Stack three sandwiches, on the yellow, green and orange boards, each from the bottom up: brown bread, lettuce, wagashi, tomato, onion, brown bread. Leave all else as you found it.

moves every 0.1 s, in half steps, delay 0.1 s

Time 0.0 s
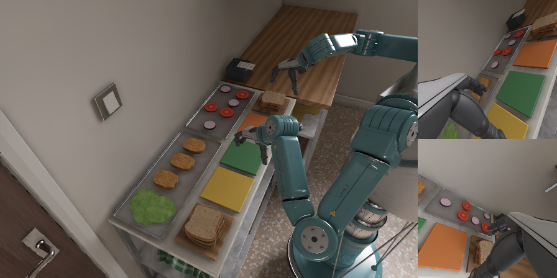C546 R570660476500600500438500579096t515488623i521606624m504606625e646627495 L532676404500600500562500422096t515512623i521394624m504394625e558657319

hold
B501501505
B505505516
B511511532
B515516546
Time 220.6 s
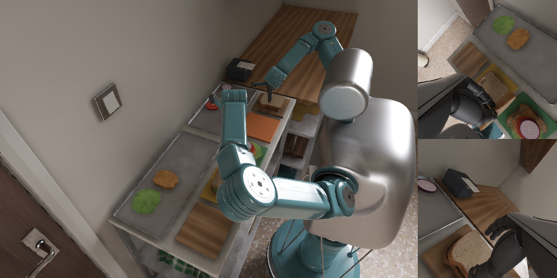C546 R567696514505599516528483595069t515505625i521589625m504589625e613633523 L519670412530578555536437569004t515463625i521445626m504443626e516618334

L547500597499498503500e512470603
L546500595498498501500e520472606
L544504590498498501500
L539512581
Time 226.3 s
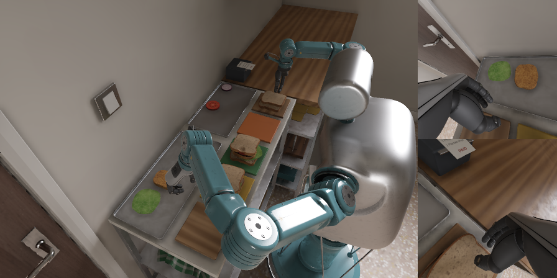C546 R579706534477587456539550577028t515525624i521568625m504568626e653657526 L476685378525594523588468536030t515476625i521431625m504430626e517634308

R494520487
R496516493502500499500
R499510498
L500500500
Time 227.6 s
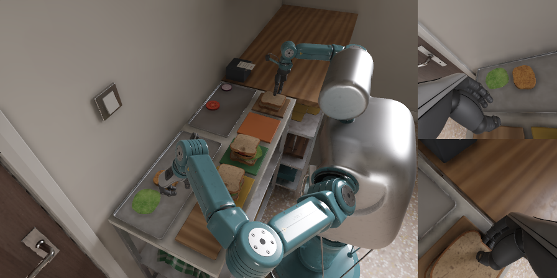C546 R578710531470573438533569565011t515535623i521561625m504561625e655660525 L471684373523596516597476508030t515476625i521431625m504430626e519638302

R498496496504500498500 L487498486500536509500
R498494496507500496500i500497499 L487500486500536509500
R498492496t500505498 L487500486500536509500
R497484495502500499500t500506498i500496499m501498499 L485498487501536511500
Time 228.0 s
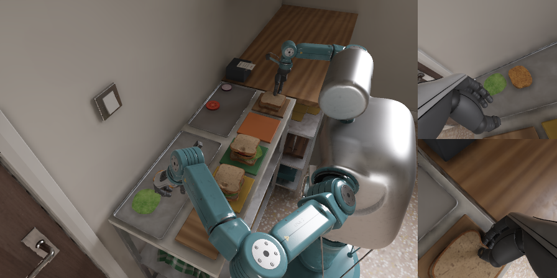C546 R577709530469572438532570564003t516539623i521557624m504558625e655660525 L467684370520598509596483479030t515476625i521431625m504430626e521643298

R496474491 L485498487501536511500
R492460484 L486500485500536509500e508506489
R489448477 L486500485500536509500
R485434469 L486496485500534509500
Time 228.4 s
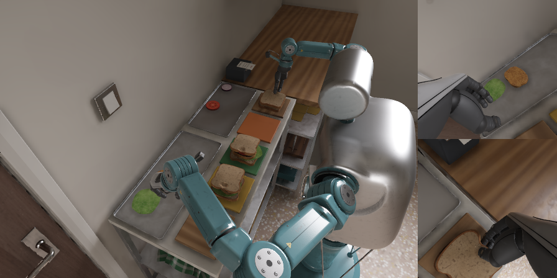C546 R576702528469572438532569565002t516540623i521557624m505557624e654658526 L464684367515599505588489455030t515476625i521431625m504430626e523645295

R482426464 L483498484500534509500
R483426466 L480498481500536509500
R487434473 L479498479500534509500
R493458486 L486500485499522507500
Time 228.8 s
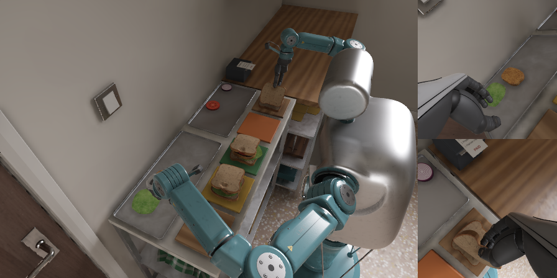C546 R573688521469572438532569565001t515540623i521556624m505557624e650652527 L460683363509600502575495434030t515476625i521431625m504430626e523647295

hold
hold
hold
hold
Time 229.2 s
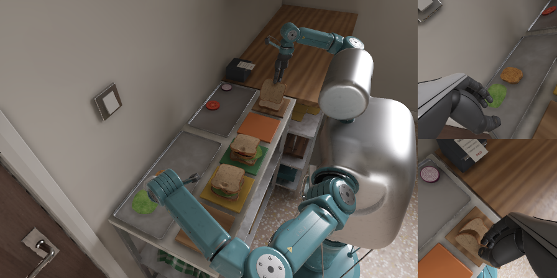C546 R572684520469572438532569565001t515540623i521556624m505557624e649652527 L459683361507600501570496429030t515476625i521431625m504430626e523647294

hold
hold
R500500500
hold
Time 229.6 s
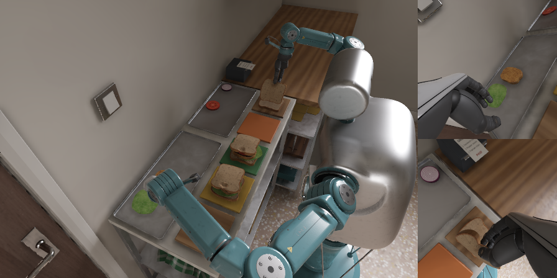C546 R572684520469572438532569565001t515540623i521556624m505557624e649652527 L459683361507600501570496429030t515476625i521431625m504430626e523647294

hold
hold
Rm500498500
hold
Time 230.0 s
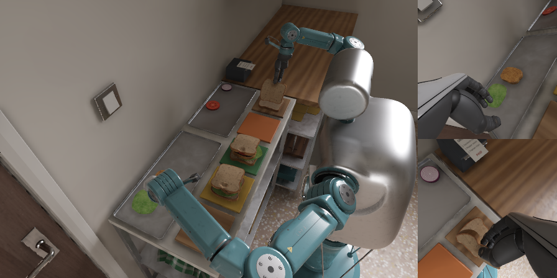C546 R572684520469572438532569565001t515540623i521556624m505557624e649652527 L459683361507600501570496429030t515476625i521431625m504430626e523647294

hold
hold
hold
hold
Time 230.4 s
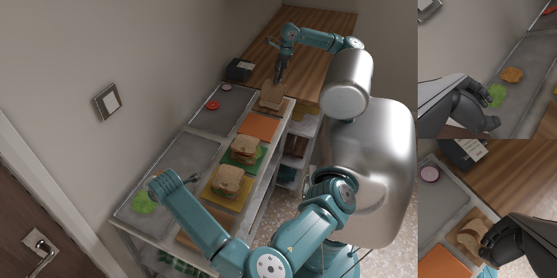C546 R572684520469572438532569565001t515540623i521556624m505556625e649652527 L459683361507600501570496429030t515476625i521431625m504430626e523647294

hold
hold
hold
hold
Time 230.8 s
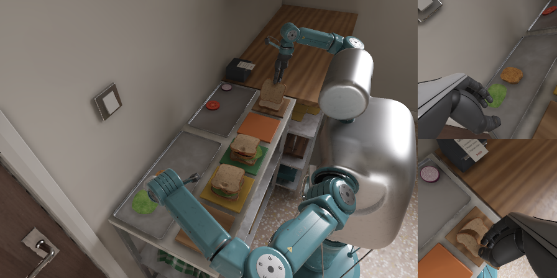C546 R572684520469572438532569565001t515540623i521556624m505556625e649652527 L459683361507600501570496429030t515476625i521431625m504430626e523647294

hold
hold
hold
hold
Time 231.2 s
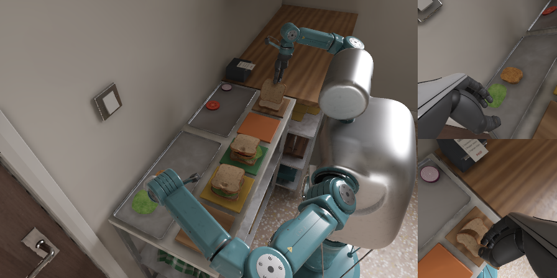C546 R572684520469572438532569565001t515540623i521556624m505556625e649652527 L459683361507600501570496429030t515476625i521431625m504430626e523647294

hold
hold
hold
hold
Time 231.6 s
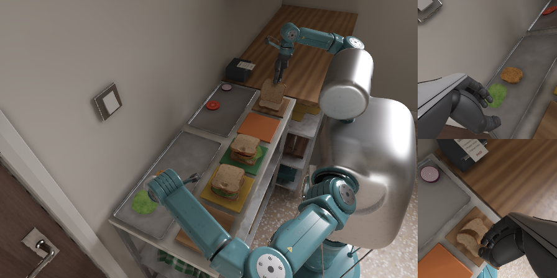C546 R572684520469572438532569565001t515540623i521556624m505556625e649652527 L459683361507600501570496429030t515476625i521431625m504430626e523647294

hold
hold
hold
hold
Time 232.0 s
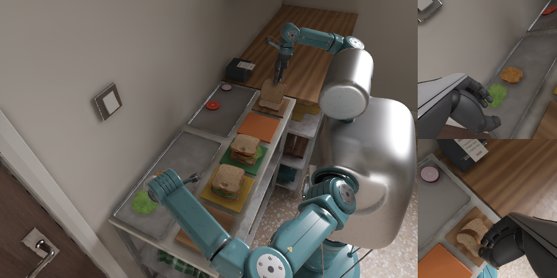C546 R572684520469572438532569565001t515540623i521556624m505556625e649652527 L459683361507600501570496429030t515476625i521431625m504430626e523647294

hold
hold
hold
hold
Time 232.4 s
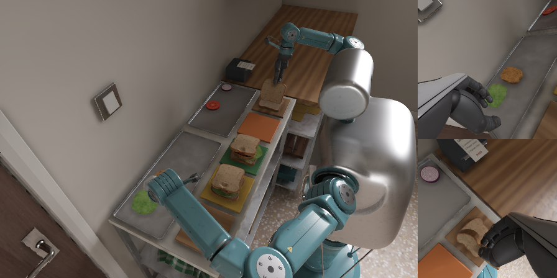C546 R572684520469572438532569565001t515540623i521556624m505556625e649652527 L459683361507600501570496429030t515476625i521431625m504430626e523647294

R489502478 L490512516500506500500
R479504457502500499500 L478526533501514502500t500501500i500499500m500499500
R468508438505500497500 L469538546500522504500
R461508425507500496500e459464502 L466542550500528504500
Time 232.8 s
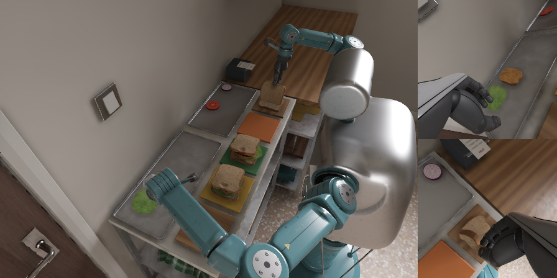C546 R569685514470573439533568565001t515540623i521556624m505556625e645649527 L456687366506600501566497425031t515476625i521430625m504430626e519647299

R456508415509500496500e445452500 L465542551501532506500
R453508409511502495500e429446497 L465542551503532505500
R453510407511502495500e418446491 L466544552503532505500
R454510407511500495500e409444482 L466548552501530506500
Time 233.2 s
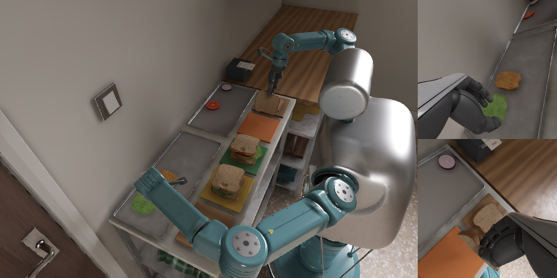C546 R560687496472578445535562570001t515540623i521556624m505556625e631638527 L449695376503600501547499412032t515476625i521430625m504430626e511649311

R453510407509500496500e405446475 L470548544501524506500
R453512409507502496500 L477542531500516504500
R461526421505502497500 L488526517
R472544442503500496500
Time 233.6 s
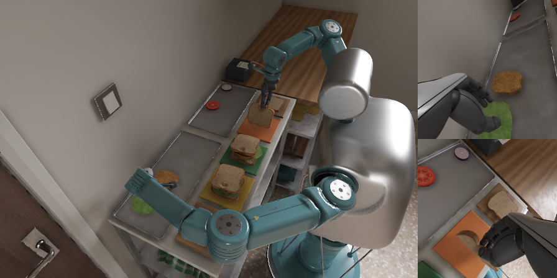C546 R550690477474583451538556574001t515540623i521556624m505556625e611629520 L443705385500600501533501406032t515476625i521430625m504429626e506653320

R496556493
R520562541500500500500
R532562560e547536528
R527558551e543534524
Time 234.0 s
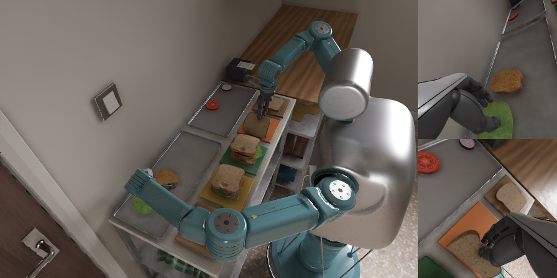C546 R551702478475584451539554575001t515541622i521556624m505556625e612635523 L443705385500600501533501406032t515476625i521430625m504429626e506653320

R520548537e531532518
R513538527e519524511
R508520516
hold
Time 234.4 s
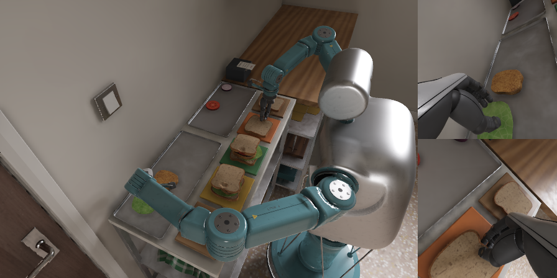C546 R555711485475584451538555574001t515541622i521556624m505556625e617640526 L443705385500600501533501406032t515476625i521430625m504429626e506653319

R500500500
hold
hold
R500498500514500493500t501503499i499498499m500500499 L500512500e499498503
R501498502529500486500t500495501i500505501m500506501 L501526502e499504503
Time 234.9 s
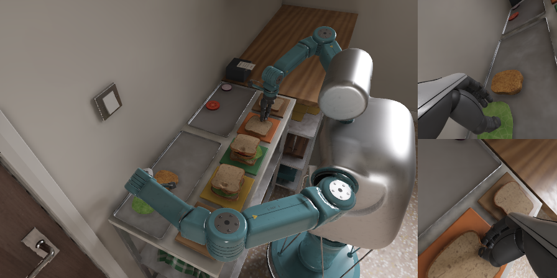C546 R555711486476584452539554575001t515540622i521556624m505556625e615638525 L443705385500600501533501406032t515476625i521430625m504429626e506653320

R500498500536500482500t500486502i500512501m500512501 L501536502e500510500
R501500502534500483500t500483502i500513501m500513501 L501538502
R500500504527500487500 L501530502
R502500504518500491500i500506500 L500522500
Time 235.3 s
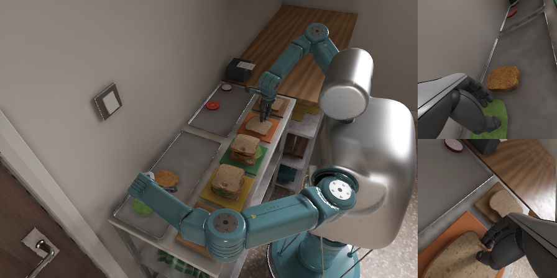C546 R555711487486596474543530585026t515527624i521567625m505568625e602632519 L443712385500600500533501406032t515476625i521430625m504429626e506656320

R502500504510500493500 L500512500
R503498505506500495500
R503490505505500497500
R501476506i500499501
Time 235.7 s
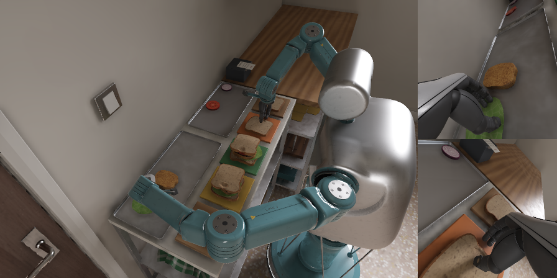C546 R556711488491598481545521587033t515523625i521572625m505570626e600631517 L443714385500600501533501406032t515477625i521430625m504430626e505656320

R497456517500496500500
R492442533500490500500i500499500
R488450544503484501500
R487468546504482500500
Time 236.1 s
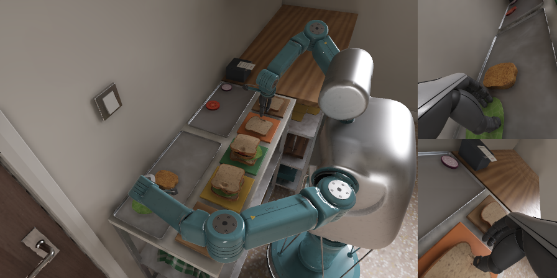C546 R555702493491598482540520589033t515523625i521570626m505570626e606628519 L443714385500600500533501406032t515477625i521430625m504430626e505656320

R491486531
R497494512 Lt500501499m500500499
hold
hold
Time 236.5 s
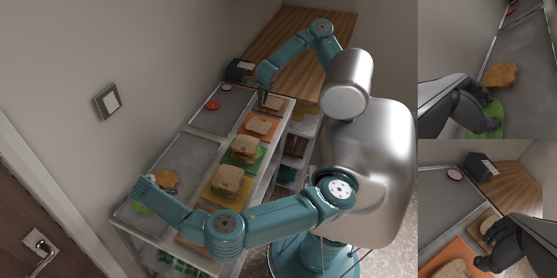C546 R554699498493598483535519592033t515523625i521571625m505570626e608629519 L443714385500600500533501406032t515477624i521430625m504430625e505656320

R498500501500498500500 L500502500
Li500501500
Lt501495500i500504499m500501500
R499502498 Lt501490499i499507499m500503500
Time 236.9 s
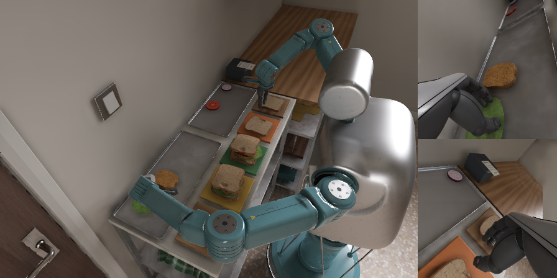C546 R554699498493598483534519592033t515523625i521571625m505570626e608629519 L443714385500600501533501406032t515477624i521430625m504430625e505656320

R498496510501494502500 Lt501489498i499508498
R492488529503484501500 L500502500503500501500t501491498m500504499
R488482544504474500500 L500502500t500494499i500505499m500504499
R487482546507468501500e530498507
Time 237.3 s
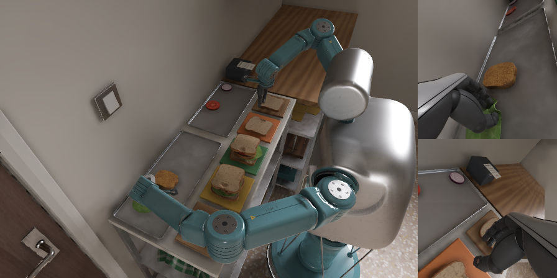C546 R553697502494598483527518595033t515523625i521571625m505570626e611629521 L443715385499600502533502406016t516467622i520438623m504433624e506657319

R488484544507464501500
R488484539507464501500 Lt500497500i500502500m500502500
R487486537505464502500 Li500502500
R488484535506464504500 Li500503500m500502501
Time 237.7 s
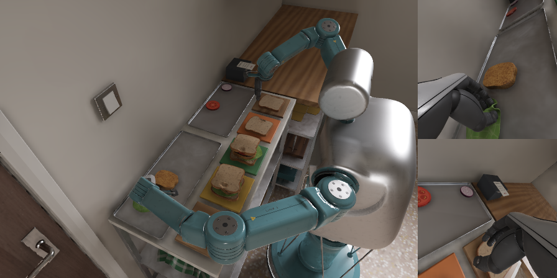C546 R550694511497599487502513599033t515523625i521571625m505570626e618630523 L443715385499600502533502406012t516465622i521440624m504436624e506657319

R490484534508464503500e532526516 Lt500497499m500503500
R492486533507464501500e532528516 L500502500t500497499i500503499
R491488536507464501500 Lt500496499i500503499m500503499
R490486534507464501500
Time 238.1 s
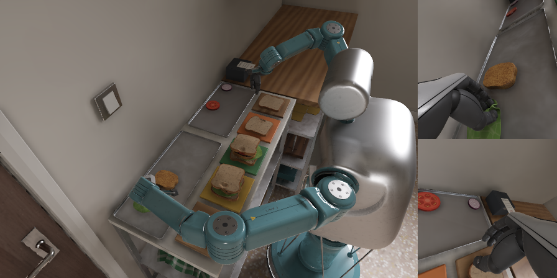C546 R548691518499600491476509597033t515523625i521571625m505570626e624635525 L443715385499600502533502406008t516463622i521442624m504438624e506657319

R490486534507466501500
R491486536505466502500 Li500503500
R490484538505464502500 L500494500
R488484539507464501500 L500482500m500502500
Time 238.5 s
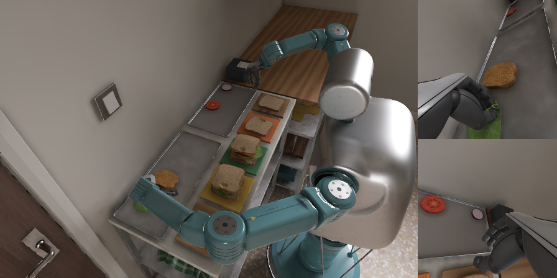C546 R546688526500600495453505588033t515523625i521571625m505570626e630638527 L443715385499600502533502406006t516462622i521443624m504439624e506657319

R488482544507464501500 L500464500t500497499
R486480549505466502500 L501446502t500497499i500503499m500502500
R490484543504474503500 L512440510
R495492522 L523446520t500497500
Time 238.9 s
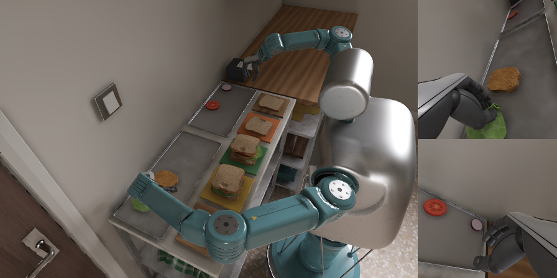C546 R544684536500600499432501574033t515523625i521571625m505570626e634641527 L443706386499600502533502406004t516461622i521444624m504441624e506653319

L526462521m500501500e505476496
Le504482498
L504496505t500497499i500503499m500502500
hold
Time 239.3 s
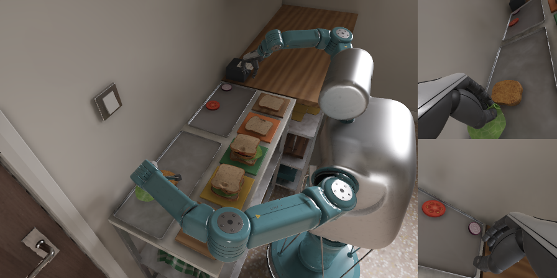C546 R544683537500600500430500572033t515523625i521571625m505570626e634642527 L447700389499600502533502406003t516460622i521445624m504441624e507649318

L500500500t500496499
Li500504499
hold
Lm500502500
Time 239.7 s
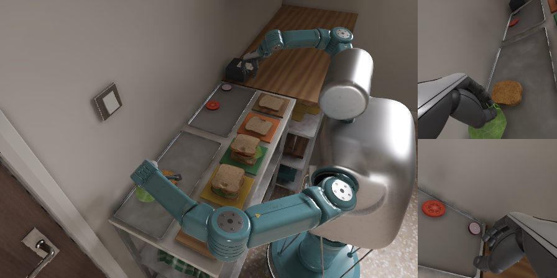C546 R543683537500600500430500572033t515523625i521571625m505570626e634641527 L447700389499600502533502406002t517460622i521445624m504442624e507649318

hold
Li499504499
Lt500495499
Li499505499
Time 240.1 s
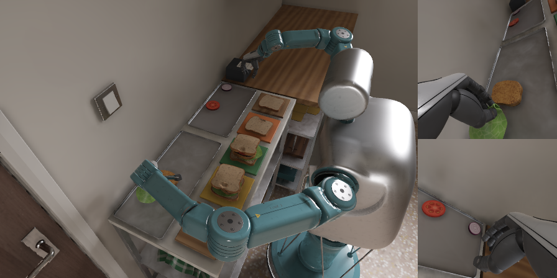C546 R543683537500600500430500572033t515523625i521571625m505570626e634641527 L447700389499600502533502406001t516460623i521445624m504443625e507649318

Lm500502499
Lt500494498i500506498
hold
hold
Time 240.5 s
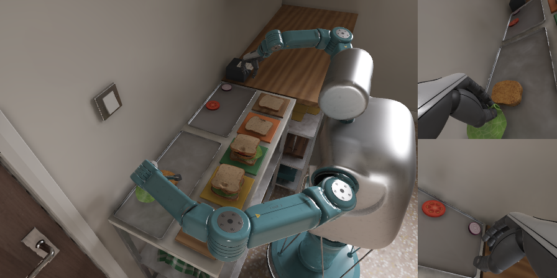C546 R543683537500600500430500572033t515523625i521571625m505570626e634641527 L447700389499600502533502406000t516460623i521445625m504444624e507649318

hold
hold
hold
hold
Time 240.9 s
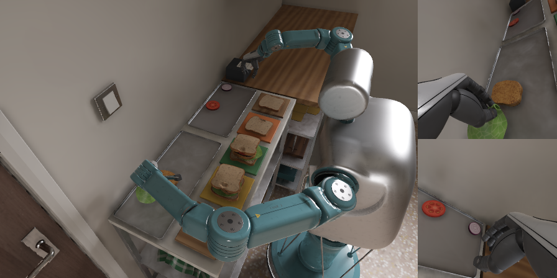C546 R543683537500600500430500572033t515523625i521571625m505570626e634641527 L447700389499600502533502406000t516460623i521445625m504444624e507649318

hold
hold
L520494517
L539490534
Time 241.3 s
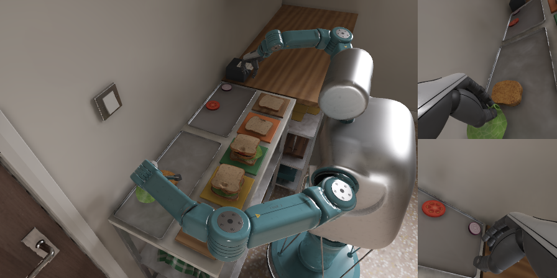C546 R543683537500600500430500572033t515523625i521571625m505570626e634641527 L447700389499600502533502406000t516460623i521445625m504444624e507649318

L560484551500502500500
L572480561
L580478568e503466510
L582478571500502500500e504462518
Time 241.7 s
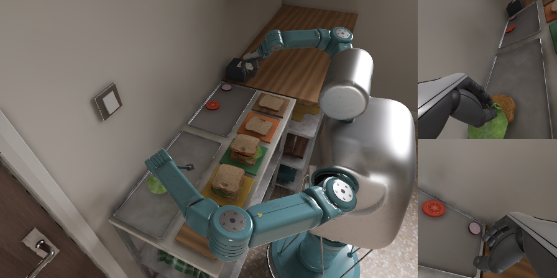C546 R543683537500600500430500572033t515523625i521571625m505570626e634641527 L460696400499600502533502405000t516460623i521445625m504444624e508644318

L583478571
L583478571499502498500
L583476571
L583478571499502498500e500460547
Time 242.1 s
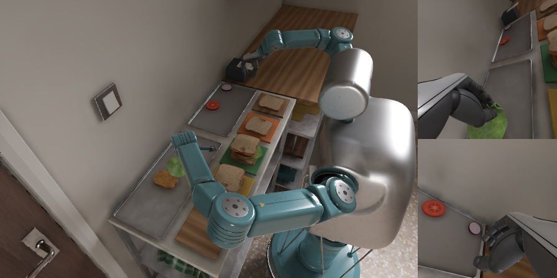C546 R543683537500600500430500572033t515523625i521571625m505570626e634642527 L478692415499600501531501405000t516460623i521445625m504444624e508637324

L583478571502504499500e504456549
L583480571
L583486571500502500500
L584490572499502498500
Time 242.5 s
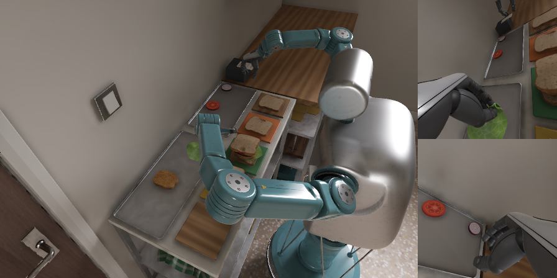C546 R543683537500600500430500572033t515523625i521571625m505570626e634642527 L493688428499600502530502405000t516460623i521445625m504444624e509630333

L585494574499502498500e510468575
L584498572500502500500e516466579
L586500571500504500500e522468581
L586500571e525474583
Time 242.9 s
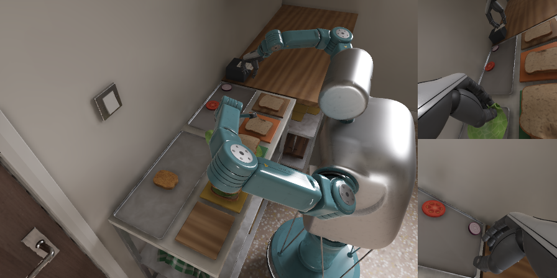C546 R543683537500600500430500572033t515523625i521571625m505570626e634641527 L513686445500600500528501404000t516460623i521445625m504444624e512622353

L584500572e530478585
L584500572500502500500e532486584
L583504571e537490584
L583510571502502499500e539498585
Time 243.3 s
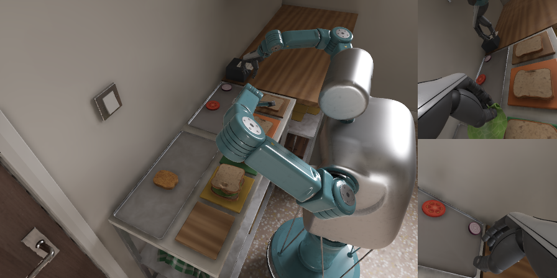C546 R544683537500600500430500572033t515523625i521571625m505570626e634641527 L531687460500600500527500404000t516460623i521445625m504445624e519618371

L583520569502502499500e541506584
L580532568e528534584
L573538562500502500500e514558578
L564540553e505574569
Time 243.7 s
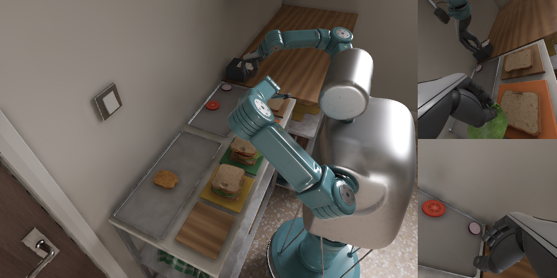C546 R544683537500600500430500572033t515523625i521571625m505570626e634641527 L548691474500600500526500403000t516460623i521445625m504445624e525624388

L549536541e502566550
L532530529e502554537
L516516514
hold
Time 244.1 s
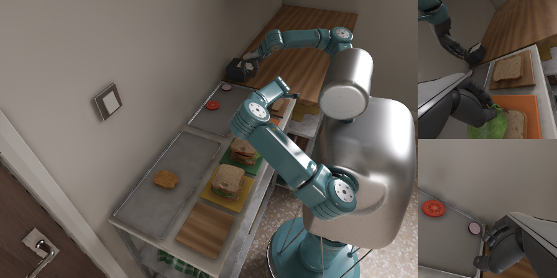C546 R544683537500600500430500572033t515523625i521571625m505570626e634642527 L557698482500600500525500403000t516460623i521445625m504445624e526635397

hold
hold
hold
hold
